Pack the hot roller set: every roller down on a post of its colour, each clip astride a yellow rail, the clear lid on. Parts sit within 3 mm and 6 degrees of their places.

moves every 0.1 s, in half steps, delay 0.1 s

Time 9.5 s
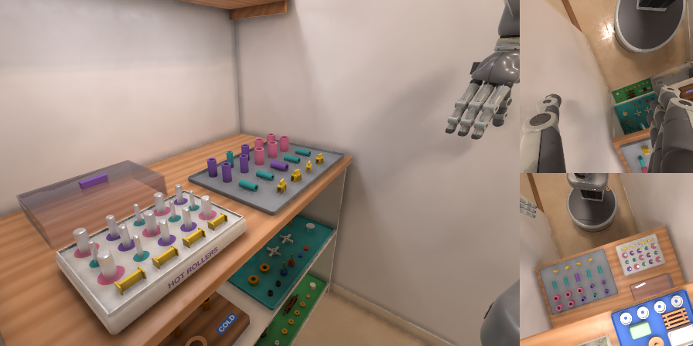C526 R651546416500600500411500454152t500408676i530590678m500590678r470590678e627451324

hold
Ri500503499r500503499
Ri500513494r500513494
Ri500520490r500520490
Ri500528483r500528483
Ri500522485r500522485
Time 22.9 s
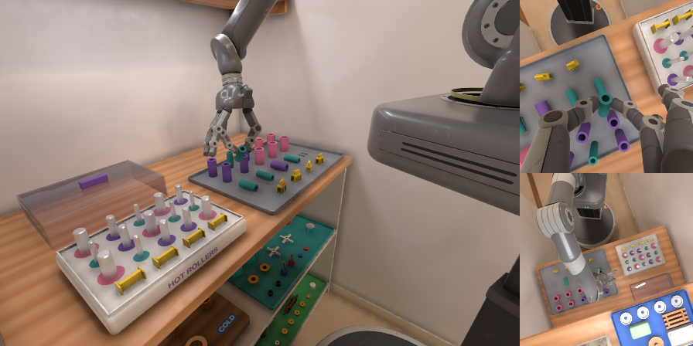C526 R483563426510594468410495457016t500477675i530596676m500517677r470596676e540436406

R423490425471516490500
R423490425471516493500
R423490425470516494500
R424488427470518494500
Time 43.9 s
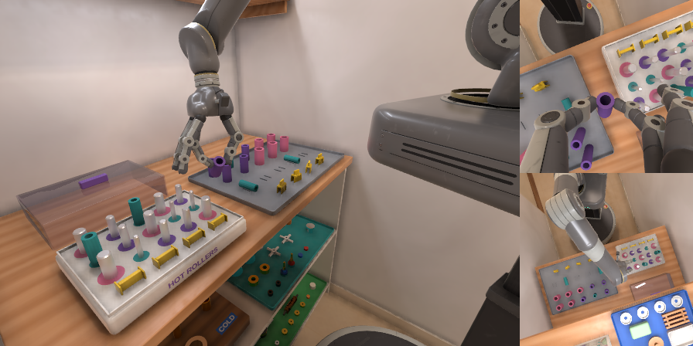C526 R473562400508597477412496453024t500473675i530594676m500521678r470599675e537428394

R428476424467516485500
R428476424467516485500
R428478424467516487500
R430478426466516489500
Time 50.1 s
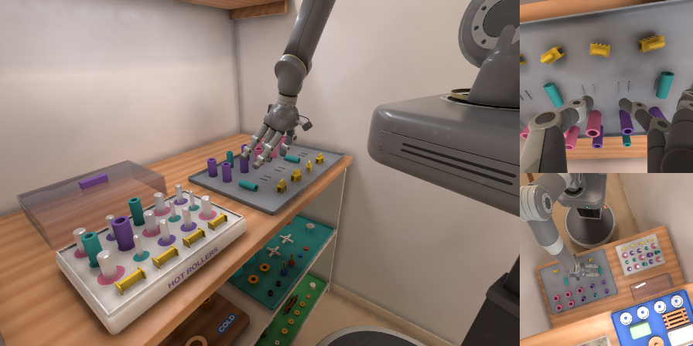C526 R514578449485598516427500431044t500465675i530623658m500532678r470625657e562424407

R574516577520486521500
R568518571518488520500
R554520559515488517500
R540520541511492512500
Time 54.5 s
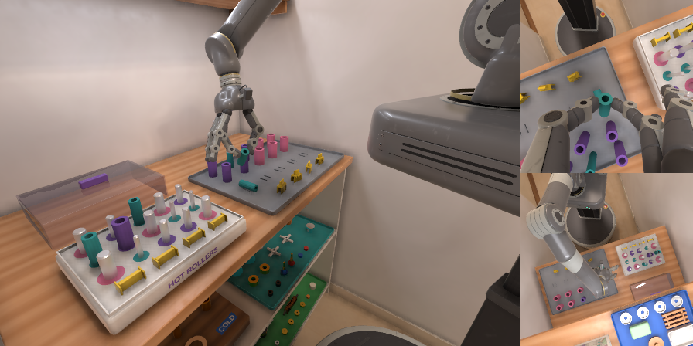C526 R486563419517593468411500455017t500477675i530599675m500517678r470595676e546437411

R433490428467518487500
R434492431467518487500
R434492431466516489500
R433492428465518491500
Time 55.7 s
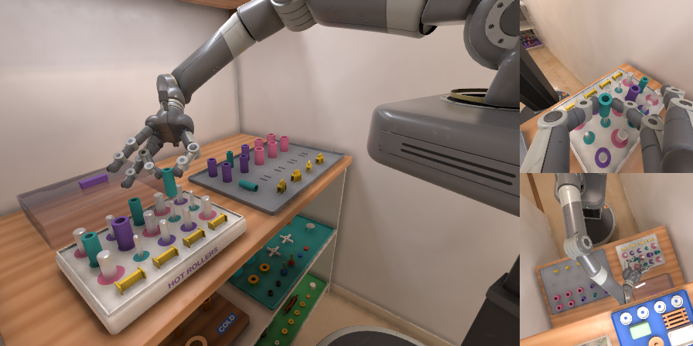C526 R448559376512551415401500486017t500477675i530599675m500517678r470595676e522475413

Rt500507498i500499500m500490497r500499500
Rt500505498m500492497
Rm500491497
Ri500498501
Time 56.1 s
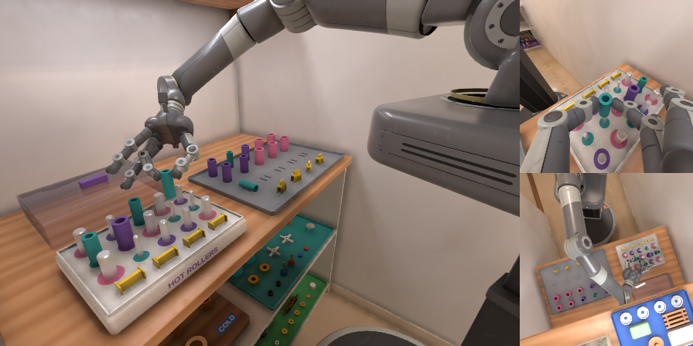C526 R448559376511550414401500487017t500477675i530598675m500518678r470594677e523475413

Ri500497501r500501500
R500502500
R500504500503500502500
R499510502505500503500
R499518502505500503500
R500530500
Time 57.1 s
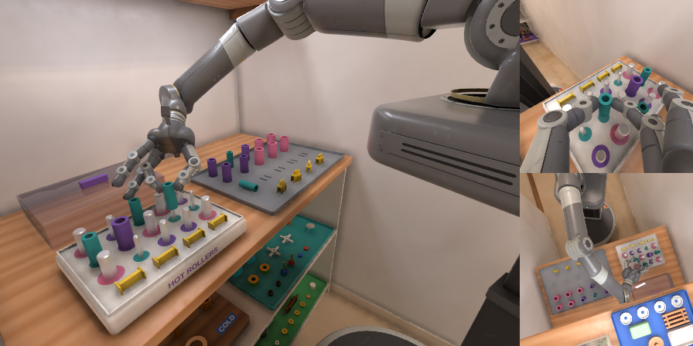C526 R447567377510553416401499487018t500476675i530595676m500518678r470595677e521480413

R501528498
R500514500
hold
hold
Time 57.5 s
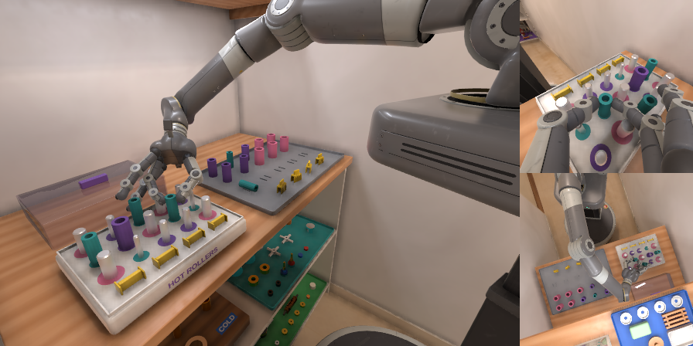C526 R447575376510553416401498487018t500476675i530595676m500518678r470595677e520485412

R500502500t500504499m500493498
Rt500501499m500498499
Rt500499500m500501500
R501500498t500498500m500502500
R501490498t500497500m500503500
R502474501502498501500t500496500m500504500
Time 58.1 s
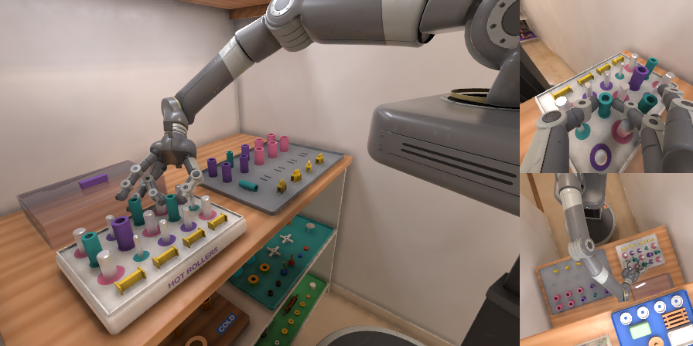C526 R448575376510553416401498487021t500475675i530595676m500519678r470595677e520485412

R505456506506496502500t500489500i500514492m500514499r500515492
R514450512512494501500t500492501i500520489m500512500r500520488
R528462524524488504500t500495500i500520488r500521487
R538482536534480506500i500516489m500503500r500516489
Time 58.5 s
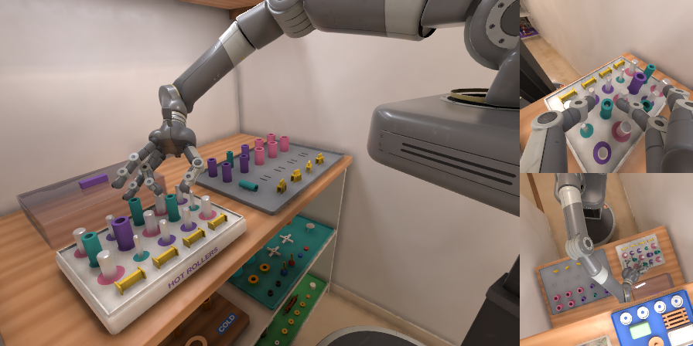C526 R449568378512557419401498485039t500467676i530606670m500530678r470606671e522476412

R547498544541476511500t500499500i500510492r500511492e522418489
R553508546544476513500i500507494r500506495
R557512548546474514500r500503497
R557512548546474517500i500504496
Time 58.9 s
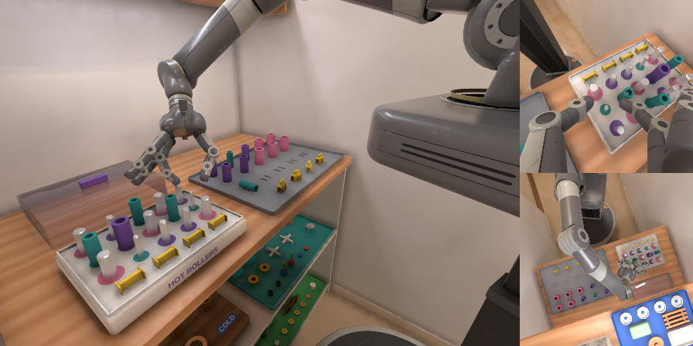C526 R457567386517576438404497471043t500466676i530622660m500533678r470622660e527457410

R557514548547474520500r500501499
R558514549545474523500r500504497
R559512548542474524500i500505496
R558512547541476525500r500502498
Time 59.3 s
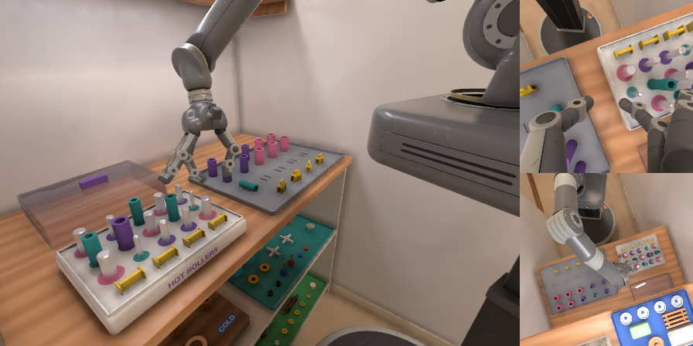C526 R471571399511596474414497450044t500466676i530621660m500533678r470623659e536438404

R553514543537478528500i500503497
R551514542535478526500
R550514541531480526500
R544512535526482525500
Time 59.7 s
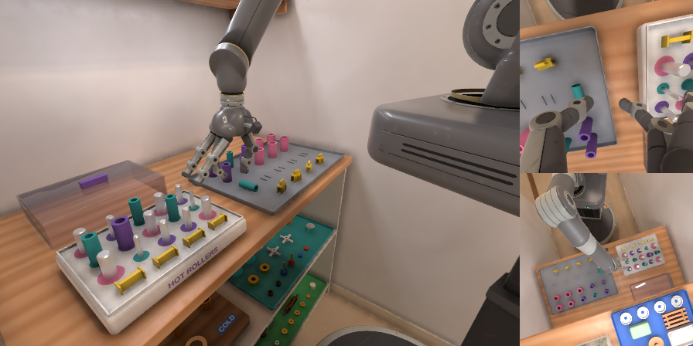C526 R483574410494600503424497435044t500466676i530625657m500533678r470625657e544425396

R534510528521486519500
R524508519514488515500
R520508516513490513500
R522510517513492513500
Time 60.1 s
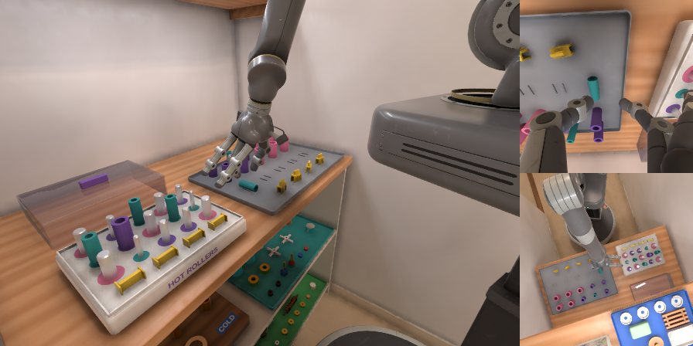C526 R490576416477596515433496426044t500466676i530625656m500533678r470625657e541420385

R521512519513492513500
R518520520512494511500e438530456
R513530516509494508500e440540474
R507532507e455538488
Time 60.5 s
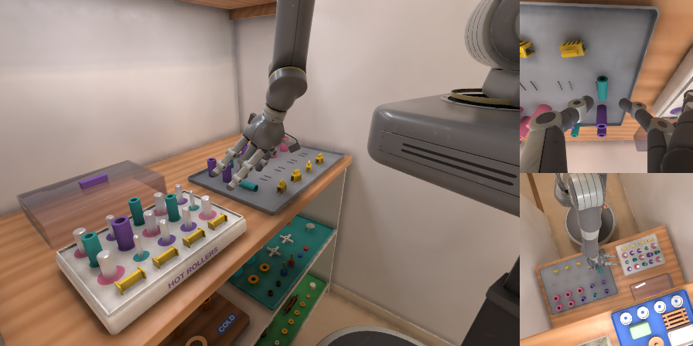C526 R495579420467592521438496422044t500466676i530625656m500533678r470625657e529423374

R503528502e469528496
R502516501503500499500e482516498
R500506500
hold
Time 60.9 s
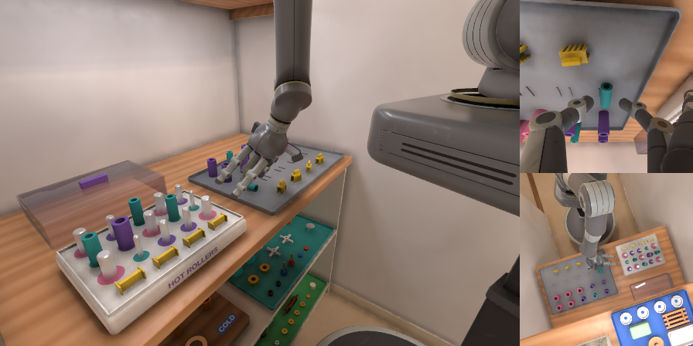C526 R496585421465591523439496420044t500466676i530625656m500533678r470625657e522429373

hold
R500502500t500501500m500499500
R500516500t500505500m500495500
R498530499
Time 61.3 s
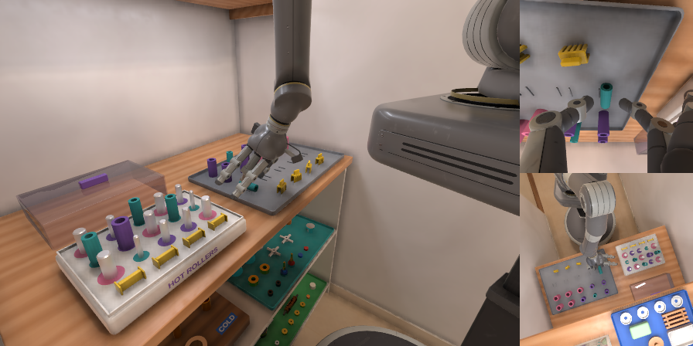C526 R496586421465591523440497420043t500466676i530625656m500532678r470625657e521429373

R498534499t500505500m500495500
R498530499t500505500m500495500
R500518500t500505500m500495500
R500506500501500503500t500505500m500495500
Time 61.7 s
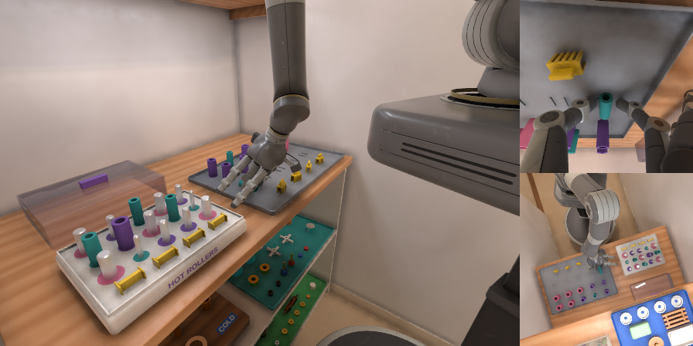C526 R495592421465591523439497420030t500472675i530625656m500526678r470625657e516436374

Rt500504500m500495500
Rt500504500m500495500
Rt500504500m500495500
Rt500504500m500495500
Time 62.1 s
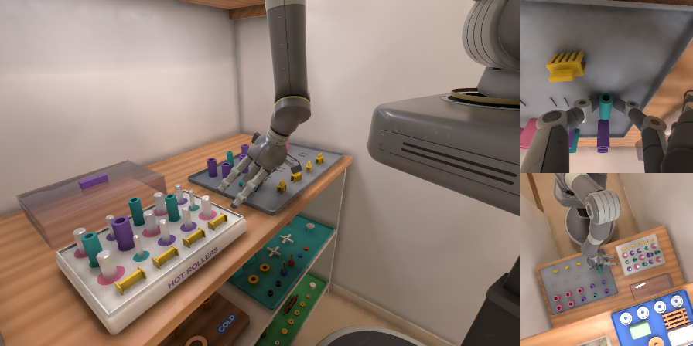C526 R495592421464590524439497421022t500475676i530625656m500521678r470625657e516436373

Rt500501500i500499501m500497499
Rt500506498i500495504m500490496r500495504
R499502497t500511496i500493506m500483493r500493506
R499490497t500513495i500493506m500481492r500493506
R498476499t500514495i500492506r500492506
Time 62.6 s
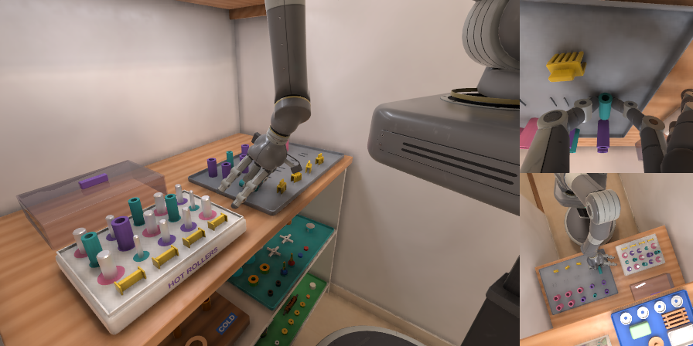C526 R495592421464590524439497421019t500476676i530622659m500518678r470622659e516436373

R500456500498502499500t500510497i500492506m500488496r500492506
R501446498t500506499i500492506m500493498r500492506
R499456497497502498500t500506498i500492505m500492497r500492505
R495472497496502495500i500492505m500492497r500492505
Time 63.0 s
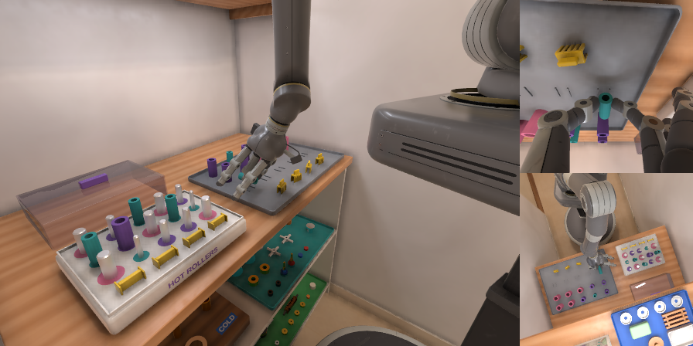C526 R495584421465591523439496421018t500477676i530612667m500518678r470612667e522428372

R492484497496502495500i500492505r500492505
R492492494495504494500i500492505r500492505
R490496490491506492500i500493504
R488494492491506489500i500496502r500497501
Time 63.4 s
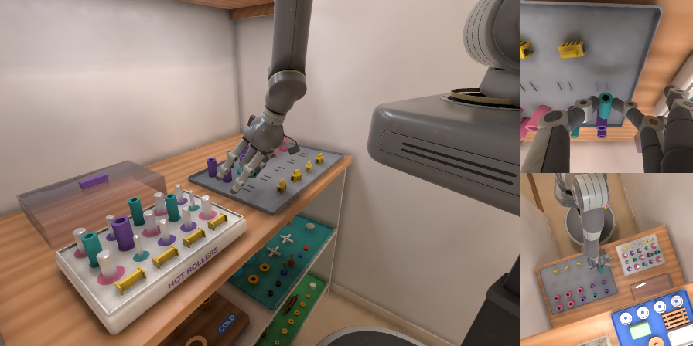C526 R494580419468593521437496422018t500477676i530602673m500518678r470602673e528423373

R488492492491506489500m500491497r500499500
R487490491491506489500t500508498i500499500m500489496r500499500
R487490494492506490500t500506498i500498500m500491497r500497501
R487490494491506492500t500508498m500489496
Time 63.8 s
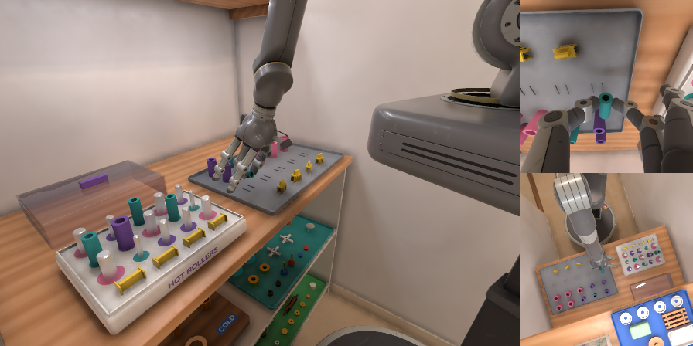C526 R492578417478596516433497426018t500477676i530598675m500518678r470599675e538421385

R482490488486508488500t500506498i500497501m500491497r500496501
R472484484479514481500r500498501e530524559
R467478477472518476500t500508497m500488495
R459476467466518472500t500510496m500486494
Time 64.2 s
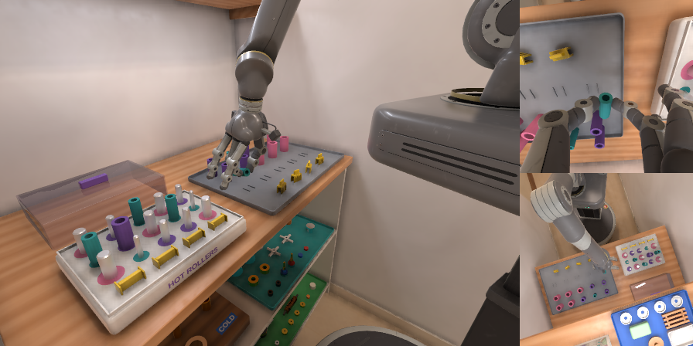C526 R489576416486598511429498430018t500477676i530595676m500518678r470595676e547423397

R456476468463520470500t500511496m500484494
R454476468460522470500t500512495m500482493
R453476466458524474500t500513495m500481492
R456476465456524475500
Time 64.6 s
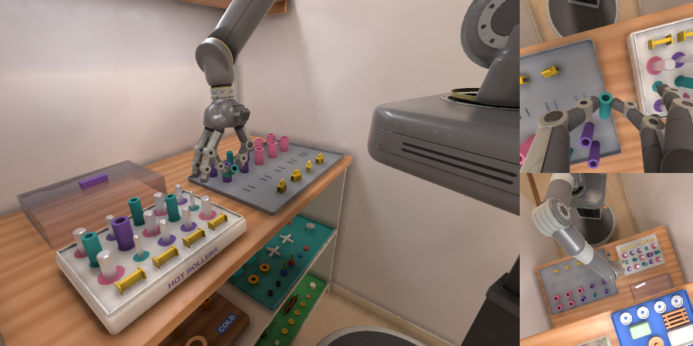C526 R479569408510598483417498444017t500477675i530595676m500517677r470594676e543434407

R458476466454524476500
R456478468454524476500
R456480468454524478500
R458480466454524483500
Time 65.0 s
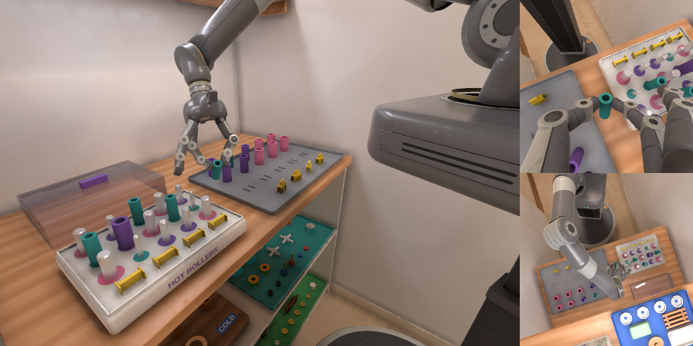C526 R470563400520584449408498460017t500478675i530595676m500517677r470594676e535451413

R459480467452524485500
R461484469453524487500
R465492469456522490500
R474506475467516492500
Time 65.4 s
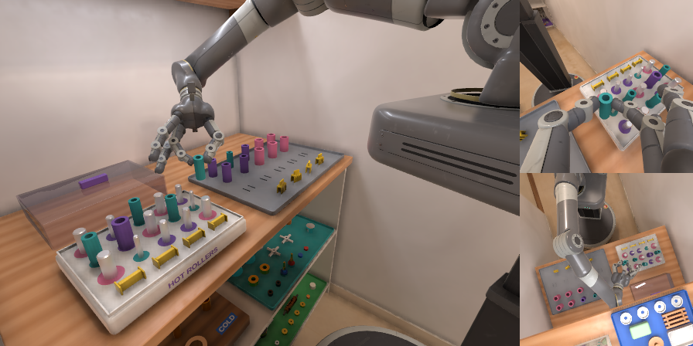C526 R461557392517559421402499478017t500478675i530595676m500517677r470594676e530469417

R485516483479510495500
R492518490489506498500t500511496m500483494
R498512496t500507497m500489496r500499500
R499506497t500505498m500493498
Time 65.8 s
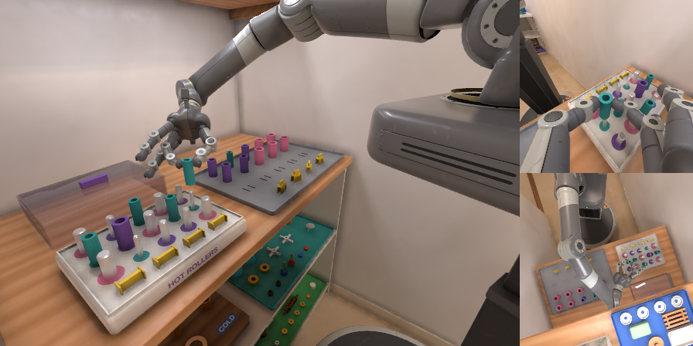C526 R456558388512543411401500487017t500477675i530595676m500517677r470594676e528480419

hold
Rr500501500
hold
hold
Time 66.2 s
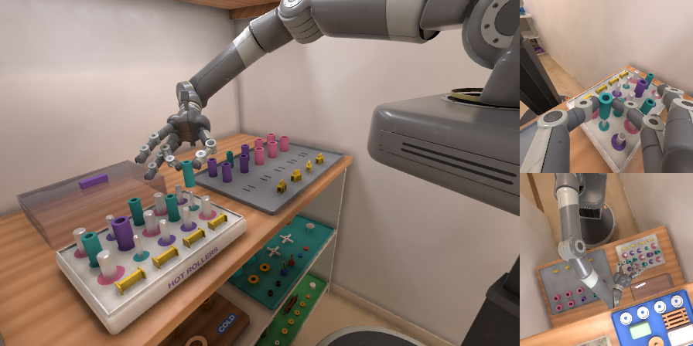C526 R456559388512543410401500487018t500477675i530595676m500518678r470594676e528481419

R500506500
R500512500502500501500
R500520500
R500526500502500501500
R500536500
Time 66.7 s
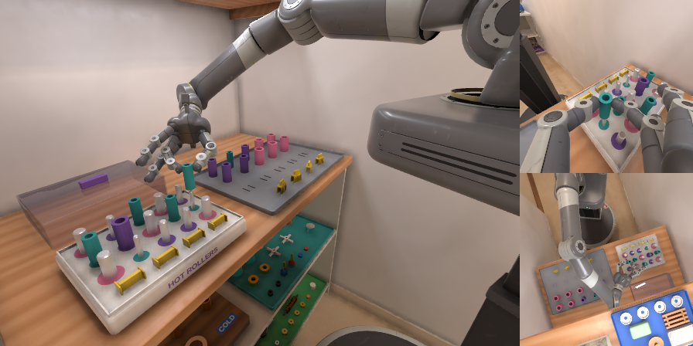C526 R456562388512544411401499487018t500477675i530595676m500518678r470595677e528482419

R500542500
R500548500
R500544500
R500532500
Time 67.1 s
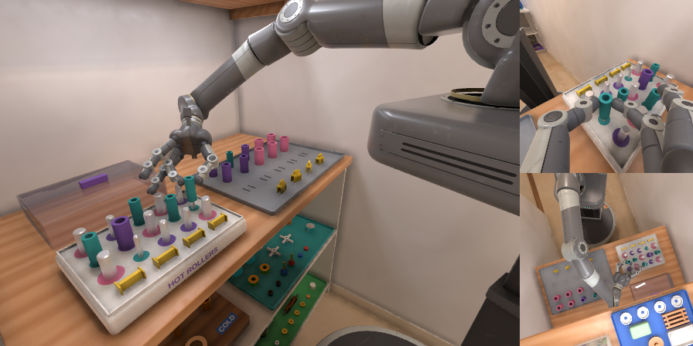C526 R456571388512544411401499487018t500477675i530595676m500518678r470595677e526489418

R500518500
R500508500
hold
hold
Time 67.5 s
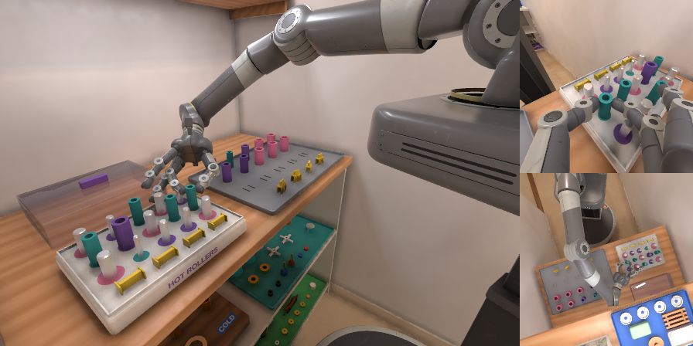C526 R456576388512544411401499487018t500477675i530595676m500518678r470595677e525493417

R500502500t500504499m500494498
Rt500501500m500498500
Rt500499500m500501500
R500500500t500498500m500502500
R502490501t500497500m500503500
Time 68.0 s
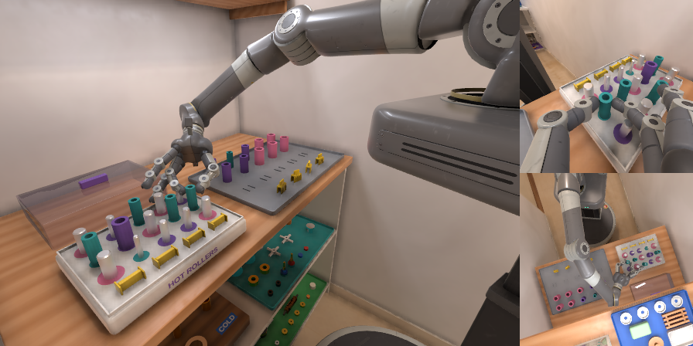C526 R456576388511544411401499487020t500476676i530595676m500519678r470595677e525493417

R502476504t500496500m500504500
R508464517506500502500t500488500i500514493m500514500r500515492
R516460537513500502500t500484500i500520489m500518500r500522487
R525470566521500502500t500487500i500522486r500522486
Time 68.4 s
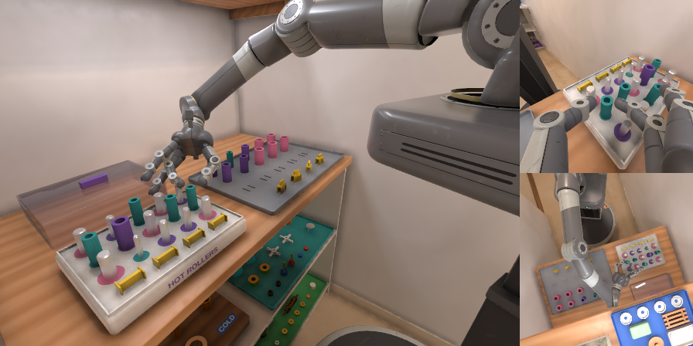C526 R457570391511547412401499487036t500468676i530602673m500528678r470602673e527488418

R534486586527500504500i500516489r500515489
R538498596531500504500i500511491r500510492
R539502599531500504500i500506495
R538502601533500505500i500502498r500504497
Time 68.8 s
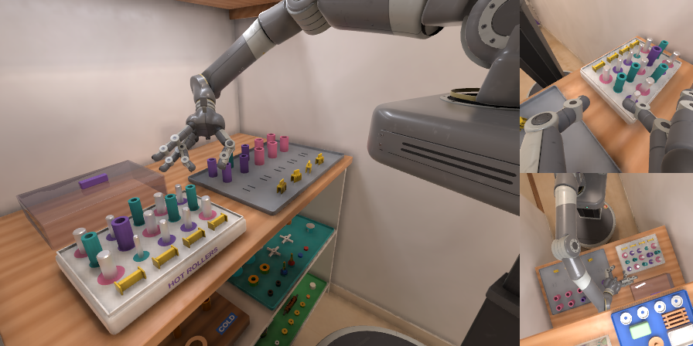C526 R463568407509562422401499487057t500459676i530622659m500539678r470621660e533476422

R539502599534500504500
R541502600534500504500i500505496
R541502600533500505500
R541504600534500504500
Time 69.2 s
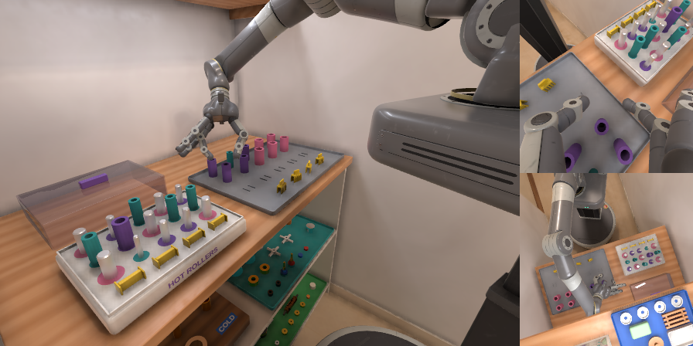C526 R473569433506581442401498487058t500458676i530623659m500539678r470625657e539467423

R539504599534500504500
R539502599535500505500e534468506
R539504599535500505500
R541504600533500505500
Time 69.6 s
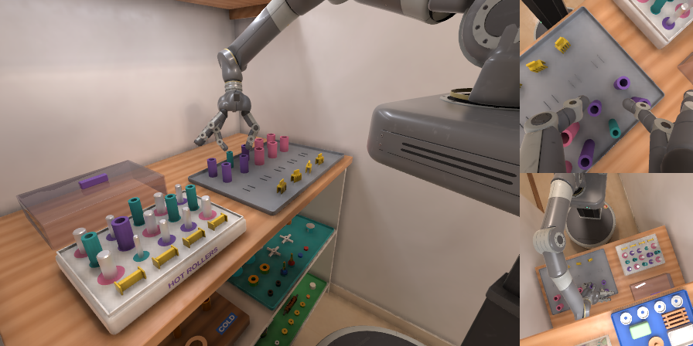C526 R481570455503593464401498487058t500458676i530625657m500539678r470625657e546460425

R539504599533500505500
R539506599535502505500
R539504599535502505500
R539504599534500506500
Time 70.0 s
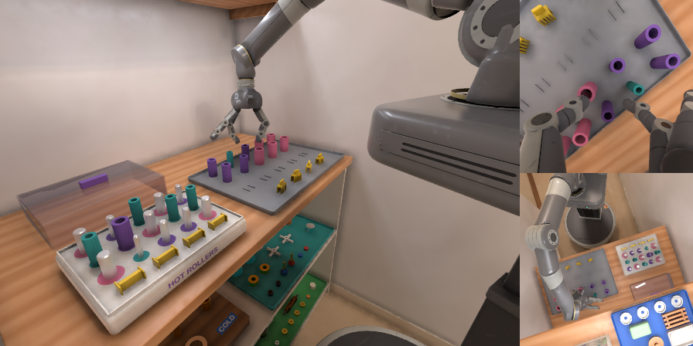C526 R490572478499599488401497487058t500458676i530625657m500539678r470625657e552456426

R538508596533500505500
R535510587531502504500
R528514570527500504500
R516516545518500502500
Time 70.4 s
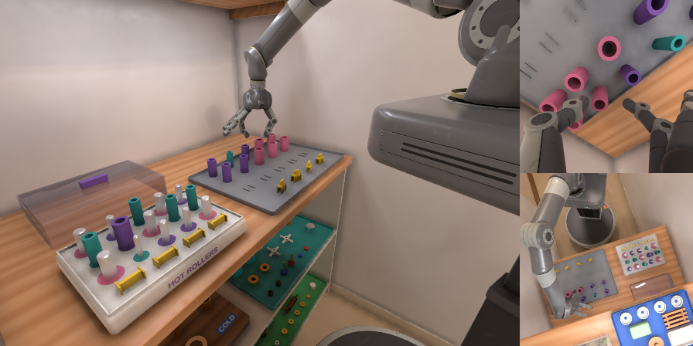C526 R497573497495600508401496487058t500458676i530625657m500539678r470625657e556454427

R509516523509500501500
hold
R502504501
hold
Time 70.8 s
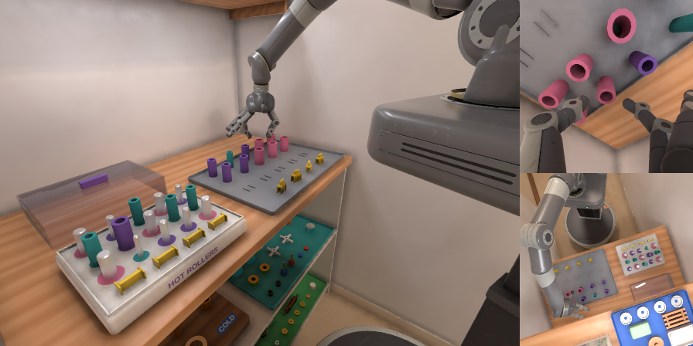C526 R499576504494599516401496487058t500458676i530625657m500539678r470625657e557456428

hold
hold
hold
R498512499t500505500m500495500
R498526499
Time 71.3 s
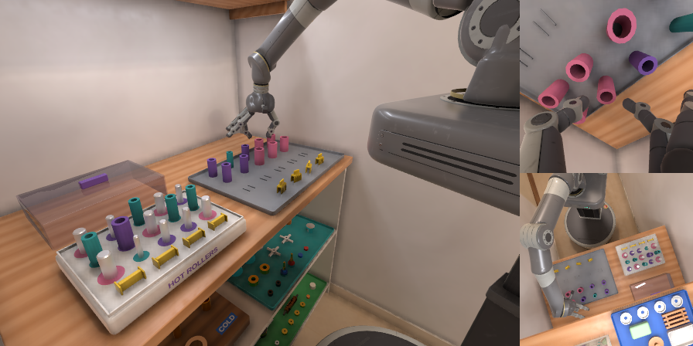C526 R499576504494598516401496487058t500458676i530625657m500539678r470625657e557456428

R499532497502500501500t500505500m500495500
R498526499t500505500m500495500
R498514499t500505500m500495500
Rt500505500m500495500
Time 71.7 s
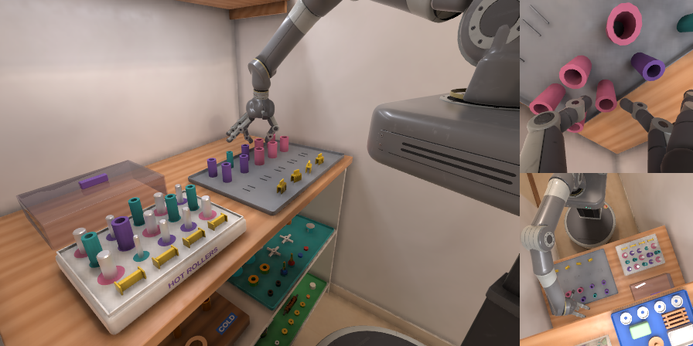C526 R499582504494598517401496487047t500463676i530625657m500534678r470625657e556459429

R500500500t500505500m500495500
R501500498t500505500m500495500
Rt500505500m500495500
Rt500505500m500495500
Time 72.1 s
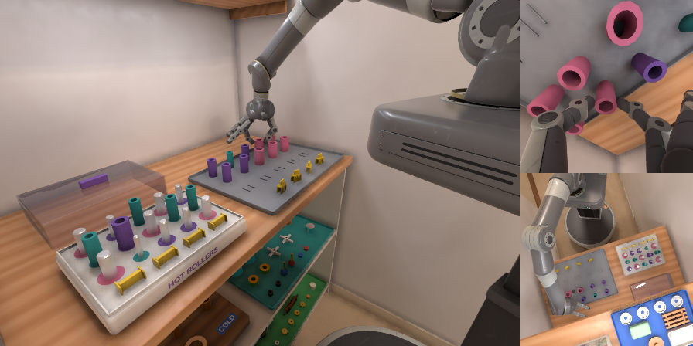C526 R499583503494598517401496487037t500468676i530625657m500528678r470625657e556459429

Rt500504499i500498502m500493498r500499501
Rt500509497i500495505m500485495r500496504
R500498500t500513495i500493506m500478491r500492507
R500488500i500492507m500479492r500491507
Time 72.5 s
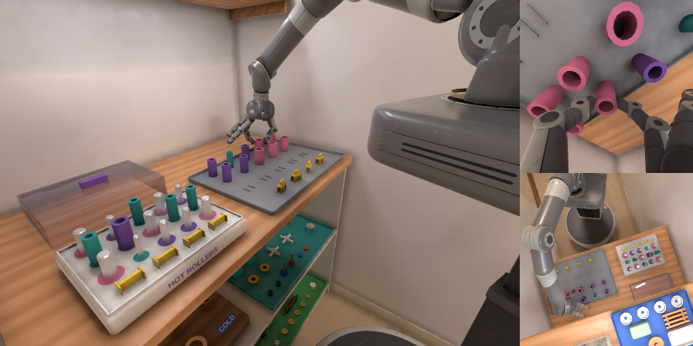C526 R499583503494598517401496487032t500471676i530622660m500526678r470622659e556459429

R500472500t500514495i500492506m500478492r500492506
R500444500t500514496i500492506m500479493r500492506
R498424496i500492506r500492505
R491424482i500492505r500492505
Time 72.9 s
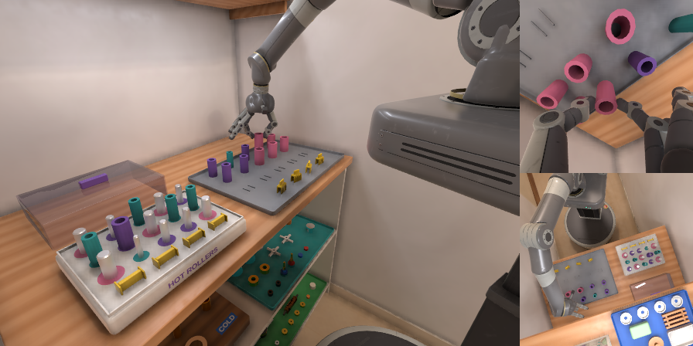C526 R499574503494598518401496487031t500471675i530612667m500525678r470612667e557455428

R481438460
R466458436i500498501r500493504
R456478415i500496502
R452490404i500495503r500494503
